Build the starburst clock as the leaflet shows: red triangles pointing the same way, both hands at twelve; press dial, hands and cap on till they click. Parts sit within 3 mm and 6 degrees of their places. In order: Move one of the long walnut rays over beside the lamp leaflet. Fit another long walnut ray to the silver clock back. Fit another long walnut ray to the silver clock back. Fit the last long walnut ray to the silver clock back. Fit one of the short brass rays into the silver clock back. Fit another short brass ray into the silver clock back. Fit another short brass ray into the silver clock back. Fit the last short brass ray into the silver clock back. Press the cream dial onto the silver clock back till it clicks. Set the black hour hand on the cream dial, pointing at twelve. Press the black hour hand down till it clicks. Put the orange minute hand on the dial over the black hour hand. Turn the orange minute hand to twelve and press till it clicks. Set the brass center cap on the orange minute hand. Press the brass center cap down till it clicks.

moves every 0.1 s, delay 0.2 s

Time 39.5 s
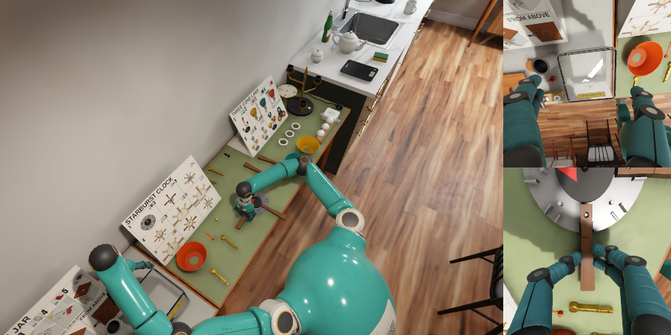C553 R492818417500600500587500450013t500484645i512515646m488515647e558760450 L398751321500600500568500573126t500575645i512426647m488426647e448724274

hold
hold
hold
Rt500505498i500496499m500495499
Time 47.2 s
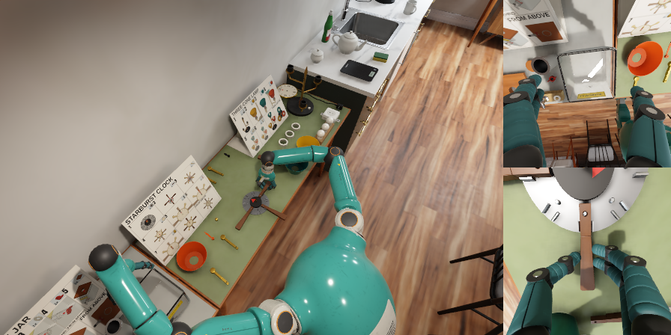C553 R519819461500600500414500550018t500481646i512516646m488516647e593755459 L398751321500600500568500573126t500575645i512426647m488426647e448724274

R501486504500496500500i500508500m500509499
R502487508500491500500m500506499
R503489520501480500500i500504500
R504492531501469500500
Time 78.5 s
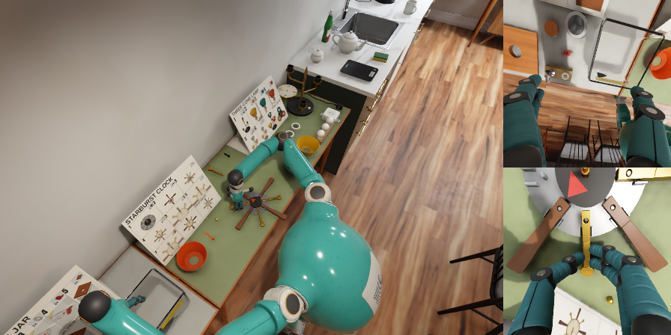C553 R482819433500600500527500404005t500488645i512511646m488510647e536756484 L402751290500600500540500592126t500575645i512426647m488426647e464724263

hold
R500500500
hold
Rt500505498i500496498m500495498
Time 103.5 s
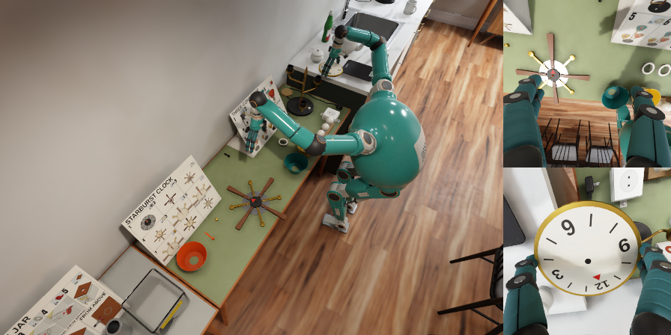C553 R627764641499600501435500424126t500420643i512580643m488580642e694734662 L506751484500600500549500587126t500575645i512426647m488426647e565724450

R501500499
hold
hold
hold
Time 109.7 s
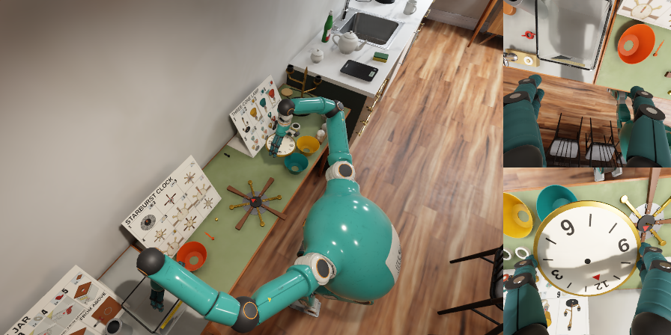C553 R535764485500600500443500418126t500419642i512579643m488580643e598734514 L430751317500600500539500592126t500575645i512426647m488426647e492724289

B500505500
hold
hold
hold
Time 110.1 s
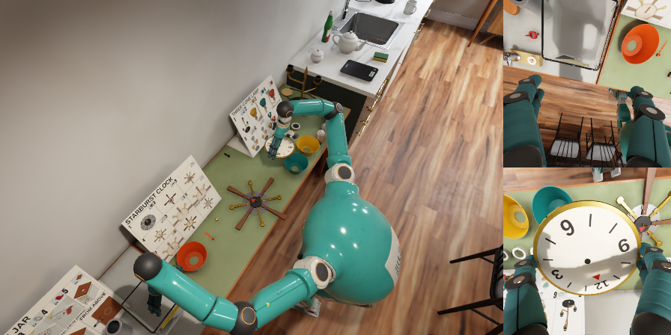C553 R534764483500600500443500418126t500419642i512579643m488580643e597734512 L429751314500600500539500592126t500575645i512426647m488426647e491724287

R499503498
R497507492
R494517483
R491526474
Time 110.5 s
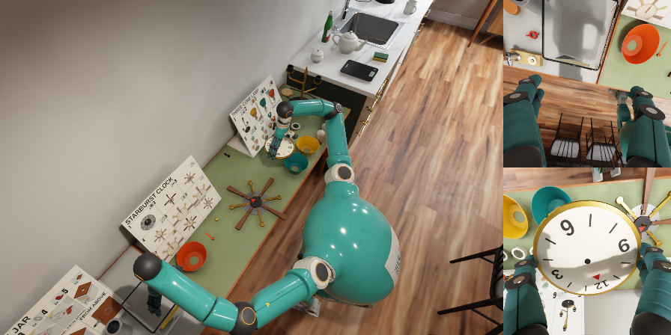C553 R534765482500600500443500418126t500419642i512579643m488580643e596734512 L429751314500600500539500592126t500575645i512426647m488426647e491724287

R489532468
R487534465499501500500
R485535465499503500500
R484534465500504500500e466503495
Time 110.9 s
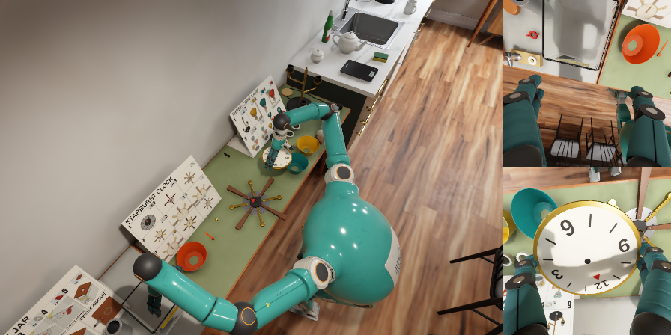C553 R530777470500600500443500418126t500419642i512579643m488580643e587736512 L429751314500600500539500592126t500575645i512426647m488426647e491724287

R482533464500506500500e461504492
R479532465500508500500e458505489
R476531468499511500500
R473530469499514501500
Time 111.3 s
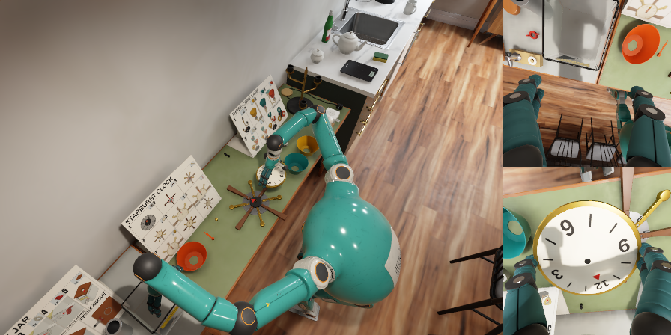C553 R522792454501600501437501422126t500419642i512579643m488580643e570738508 L429751314500600500539500592126t500575645i512426647m488426647e491724287

R473527472500515501500
R475523477500515501500
R483515485500511501500
R492508493499505500500
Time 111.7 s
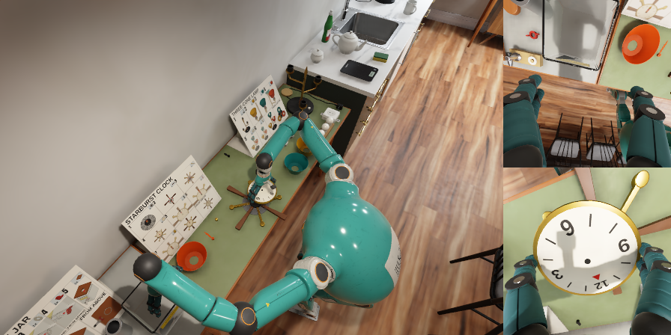C553 R510805441500600500422501437126t500419642i512579643m488580643e552743501 L429751314500600500539500592126t500575645i512426647m488426647e491724287

R497503498499502500500
hold
hold
hold
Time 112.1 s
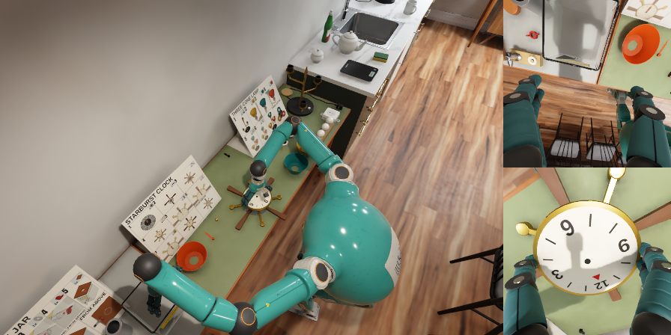C553 R507808438500600500417500444126t500419642i512579643m488580643e550744499 L429751314500600500539500592126t500575645i512426647m488426647e491724287

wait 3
R498501500
R496503501500499500500
R497507501
R499511500
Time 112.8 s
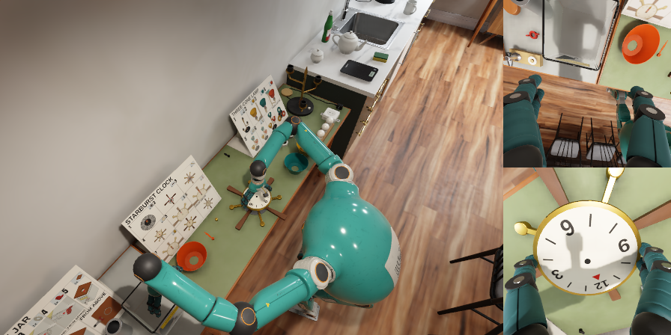C553 R506809439500600500417500444126t500419642i512579643m488580643e549744499 L429751314500600500539500592126t500575645i512426647m488426647e491724287

R500514500
R500515500
R500509500
hold
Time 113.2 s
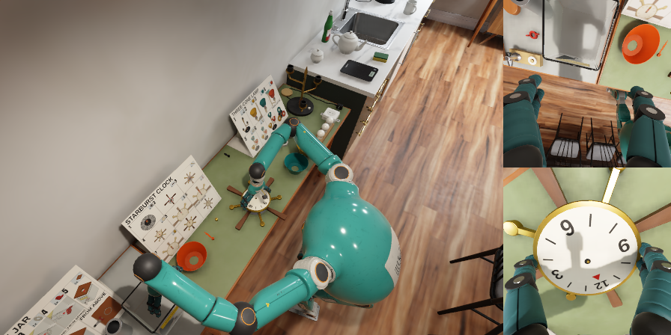C553 R506815439500600500418500443126t500419642i512579643m488580643e548748499 L429751314500600500539500592126t500575645i512426647m488426647e491724287

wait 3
R499501500t500530509i500479507m500475508
R499502500t500536509i500474508m500470509e499496498
R499504500500501500500t500537509i500473508m500469509e499499499
R500505500t500537509e499501499
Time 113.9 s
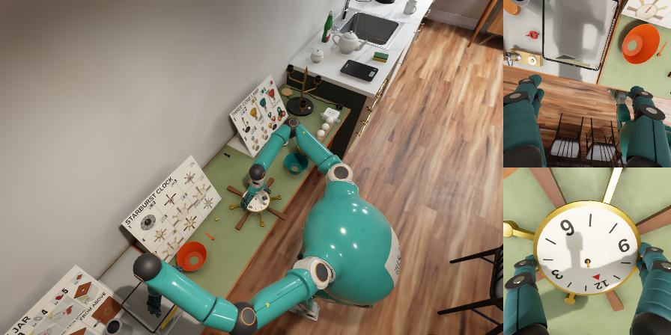C553 R506816439500600500418500443126t500420642i512579643m488579643e548747499 L429751314500600500539500592126t500575645i512426647m488426647e491724287

R500507500m500469508e499504500
R500508500
R500508500
R500511500
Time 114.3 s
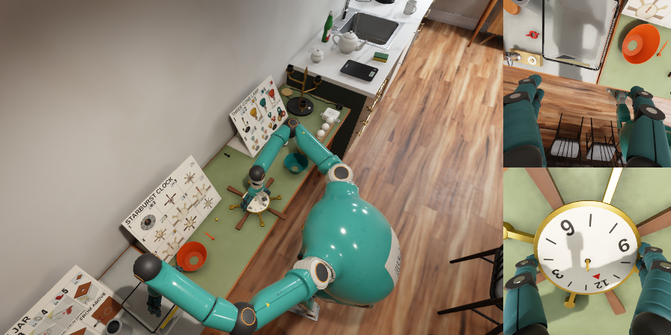C553 R506818439500600500417500444126t500420643i512579643m488579643e548749499 L429751314500600500539500592126t500575645i512426647m488426647e491724287

R500514501
R500516501t500540509i500472508m500472508
hold
R500514501500500499500
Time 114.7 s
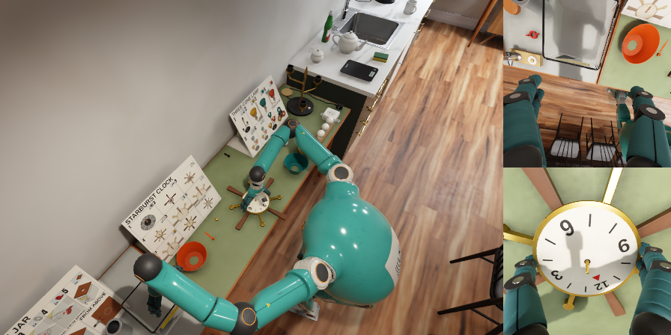C553 R505819438499600500417499444126t500419642i512578643m488579643e548749499 L429751314500600500539500592126t500575645i512426647m488426647e491724287

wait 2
R500508501t500520507i500486505m500486505
R500502501t500500501i500500501m500500501
R500501501t500498499i500501499m500501499
R500500501t500498498i500502498m500502498
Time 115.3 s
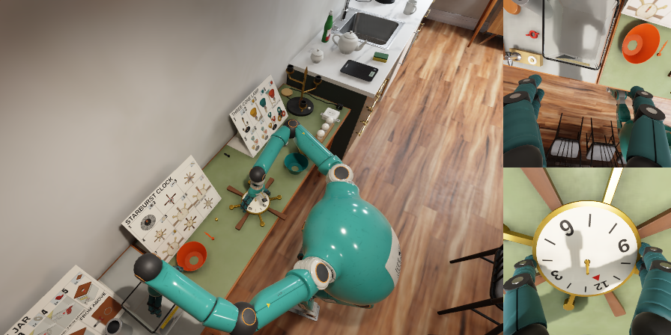C553 R505819438499600500417499444126t500419642i512579643m488579643e548749499 L429751314500600500539500592126t500575645i512426647m488426647e491725287

Rt500497497i500503497m500503497
R500498501t500491493i500509494m500508494
R500495500i500511493m500510494
R500490499t500495496i500507495m500506496
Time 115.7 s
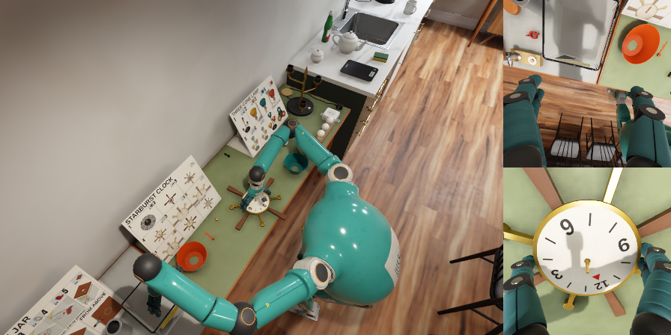C553 R505819439500600500417500444126t500415639i512582641m488583641e548749499 L429751314500600500539500592126t500575645i512426647m488426647e491724287

R500485500t500499499i500503499m500502499
R500482500
R500482500
R500485500i500499500e502490499
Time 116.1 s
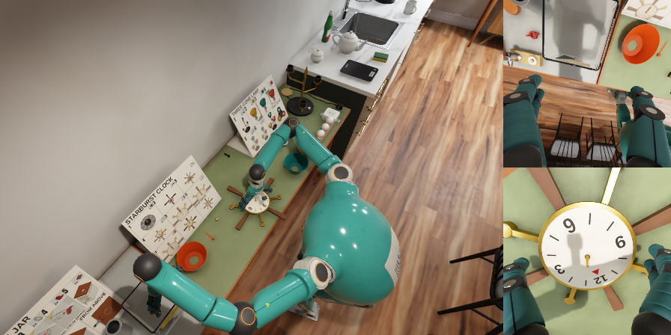C553 R505814439500600500417500444126t500409634i512591636m488590636e549746499 L429751314500600500539500592126t500575645i512426647m488426647e491724287

R500492500
hold
hold
R500500500
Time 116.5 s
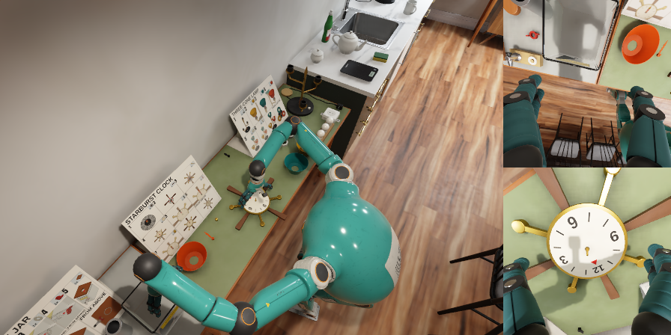C553 R505808439500600500417500444126t500409634i512589636m488589636e549744499 L429751314500600500539500592126t500575645i512426647m488426647e491724287

Rt500500501
Rt500502503i500498502m500498502
Rt500508506i500493505m500493505
Rt500513508i500488508m500488508
Rt500514508i500487508m500487508
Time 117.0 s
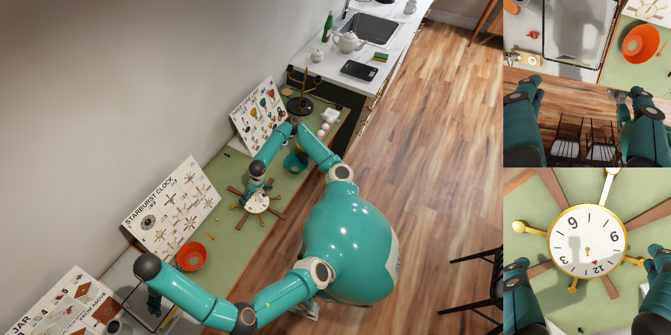C553 R505808439500600500417500444126t500411637i512588638m488588638e549744499 L429751314500600500539500592126t500575645i512426647m488426647e491724287

Ri500490506m500490506
hold
hold
hold
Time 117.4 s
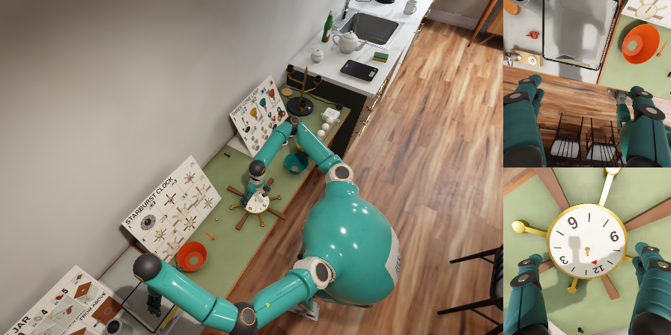C553 R505808439500600500417500444126t500424645i512575646m488575646e549744499 L429751314500600500539500592126t500575645i512426647m488426647e491724287

R499495504500499500500t500504500i500495500m500495500
R496492509500498500500t500512500i500487500m500488500
R491493520500496500500t500512500i500488500m500488500
R486496530500493500500t500510500i500488500m500489500
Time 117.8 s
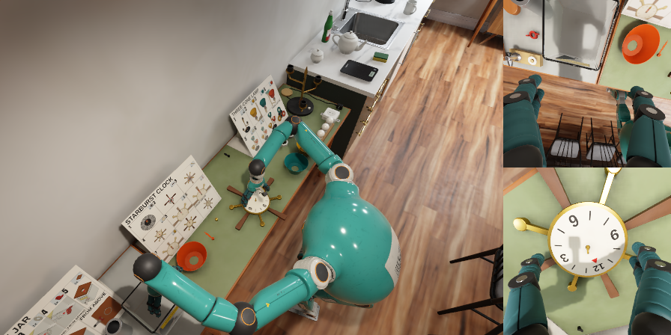C553 R505806441500600500418500443121t500430646i512568647m488568647e550743499 L429751314500600500539500592126t500575645i512426647m488426647e491724287

R482499537500492500500t500507500i500488500m500489500
R480500540500492500500t500506500i500488500m500489500
R480500541500491500500t500505500i500488500m500489500
R481500542501491501500t500506500i500488496m500489498e506502504
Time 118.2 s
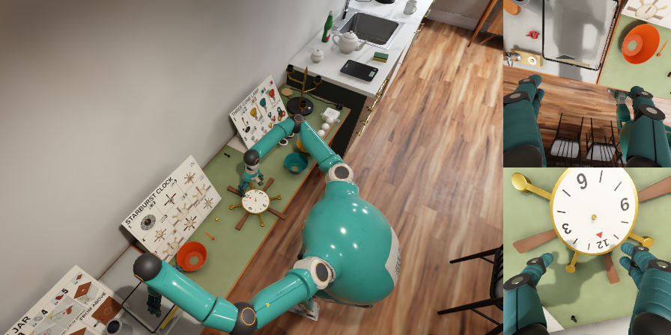C553 R497806456500600499425500434095t500442646i512553647m488554647e555745503 L429751314500600500539500592126t500575645i512426647m488426647e491724287

R481500542501491501500t500507500i500488492m500488494e505500503
R480499542501491501500t500509499i500487485m500488488
R481500541501491500500t500509498i500488488m500487486
R481501541500491500500t500509495i500489492m500489490
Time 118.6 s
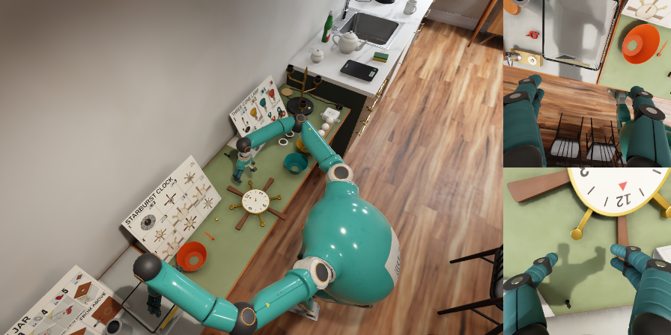C553 R489805475500600500435500424071t500449646i512536639m488539641e557746504 L429751314500600500539500592126t500575645i512426647m488426647e491724287

R480500540500491501500t500509491i500490497m500490495
R480500540501491501500t500511488i500494499m500491498
R480500541501491500500t500512488i500495499m500494499
R480502541501491500500t500510493i500497500m500496500
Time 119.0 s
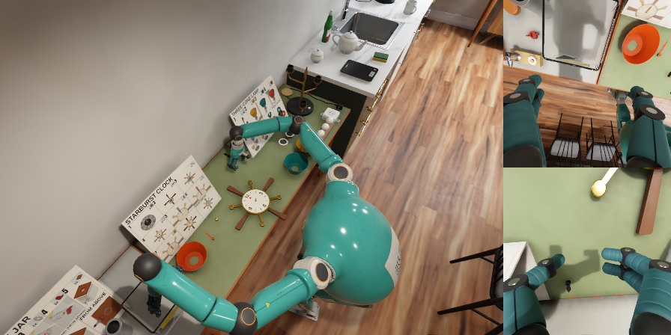C553 R480805493500600499446499416046t500462637i512524631m488526631e554749503 L429751314500600500539500592126t500575645i512426647m488426647e491724287

R481509540501491501500t500507497m500498500
R482517538501491501500t500505499
R486526531501493500500t500505500
R490530521501496500500t500505500
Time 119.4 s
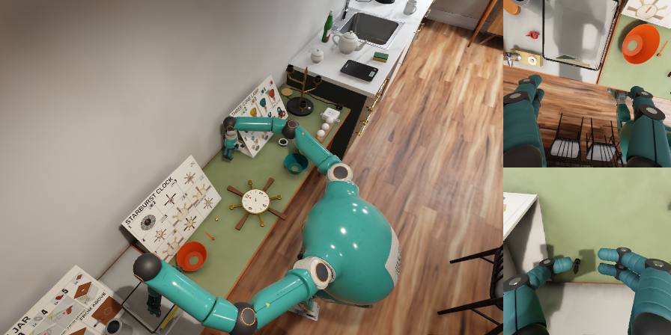C553 R472809511500600499458499409032t500473629i512522631m488522631e545753498 L429751314500600500539500592126t500575645i512426647m488426647e491724287

R494524511501498501500t500506499i500497499m500497499
R497514504t500500499i500499500m500499500
R499506501t500499500i500501500
Rt500499500i500501500m500501500
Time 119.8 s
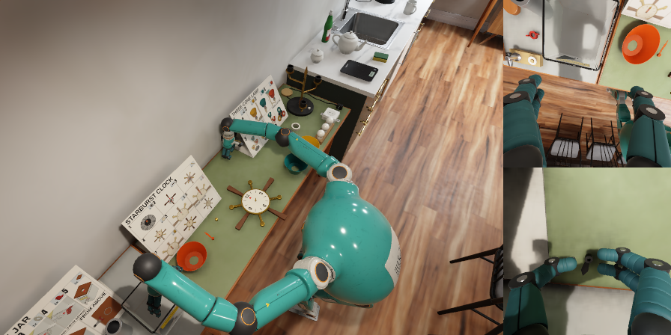C553 R469819517500600500462500408025t500479629i512520630m488520630e540759494 L429751314500600500539500592126t500575645i512426647m488426647e491724287

Rt500500501m500501500
hold
hold
R498506499500501500500t500506500i500495500m500495500
R497512498
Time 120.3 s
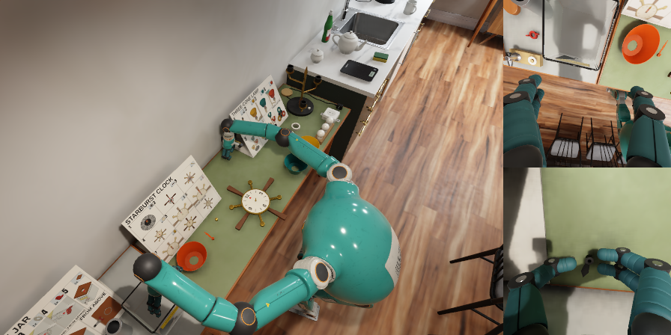C553 R469820517500600500462500408027t500477630i512521630m488521630e540760494 L429751314500600500539500592126t500575645i512426647m488426647e491724287

R497511498500501500500m500495500
R499506499t500503500i500495500m500495500
R500503500t500502500i500495500m500495500
Rt500502500i500495500m500495500
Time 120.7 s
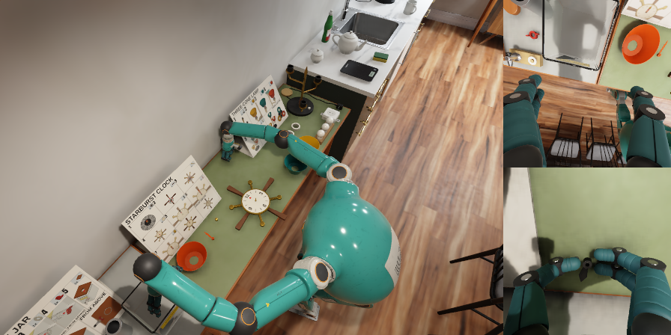C553 R468824516500600500460500408016t500483630i512516630m488516630e539762493 L429751314500600500539500592126t500575645i512426647m488426647e491724287

Rt500503500i500495500m500495500
Rt500504500i500495500m500495500
Rt500499500i500495500m500498500
Ri500495500m500500499
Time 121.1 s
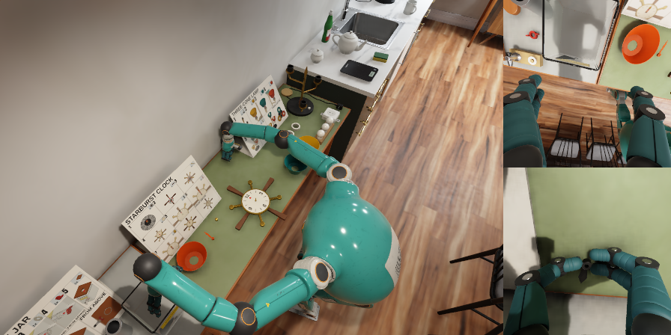C553 R468824516500600500460500408008t500486630i512510630m488511631e539762493 L429751314500600500539500592126t500575645i512426647m488426647e491724287

Rt500501499i500501500m500499499
Rt500505498i500500499m500497499
Rt500507497i500498498m500495498
Rt500507496i500496497m500494497
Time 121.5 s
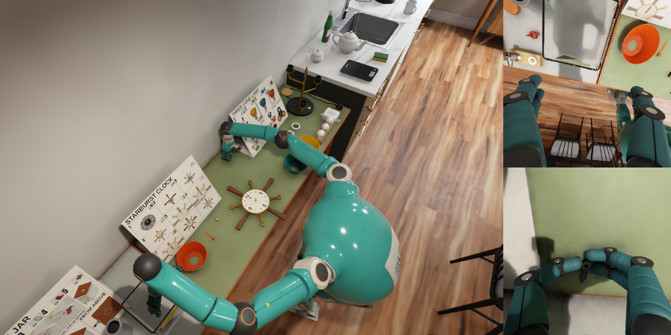C553 R468824516500600500460500408007t500486630i512508630m488511631e539762493 L429751314500600500539500592126t500575645i512426647m488426647e491724287

R500499499t500506497i500497498m500493497
R501493498t500506497i500498499e501491502
R503484494m500492496e506486506
R509473482t500506497i500499500
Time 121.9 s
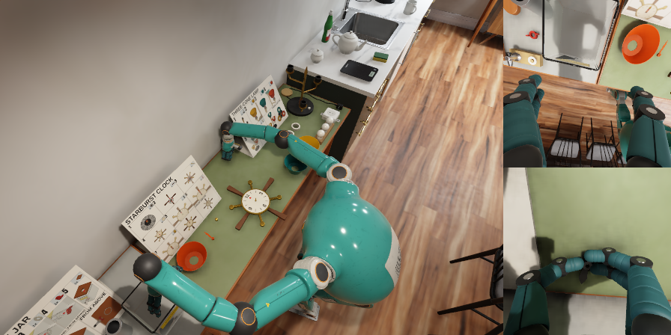C553 R468823516500600500461500408004t500487629i512504628m488511631e539760493 L429751314500600500539500592126t500575645i512426647m488426647e491724287

R515466470i500499500m500491496
R521470460
R525481451
R527490445499500499500e521487511
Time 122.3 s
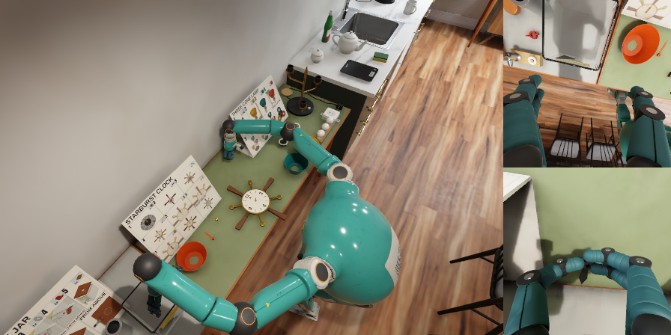C553 R474810504499600501461500408003t500487629i512503628m488511632e549752501 L429751314500600500539500592126t500575645i512426647m488426647e491724287

R529496441
R531499438
R532500438499499499500
R531500437e499494498
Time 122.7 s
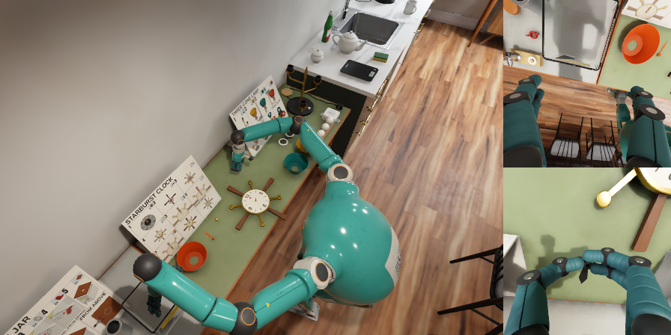C553 R487808478499600501461500408003t500487630i512503628m488511632e557748505 L429751314500600500539500592126t500575645i512426647m488426647e491724287

R531500436e493492494
R530501440
R526503447
R520506459
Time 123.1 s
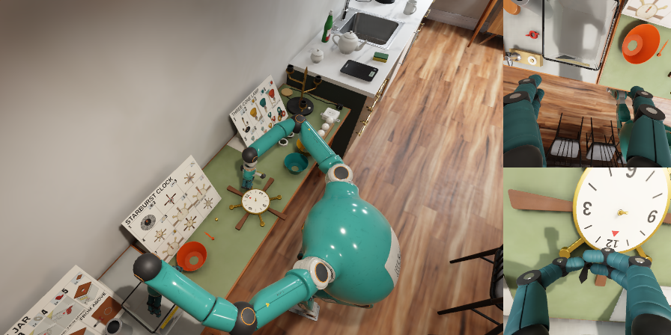C553 R501808451500600501461500408003t500487630i512503628m488511632e554745502 L429751314500600500539500592126t500575645i512426647m488426647e491724287

R511507477
R505506489
R502503496m500490494
hold
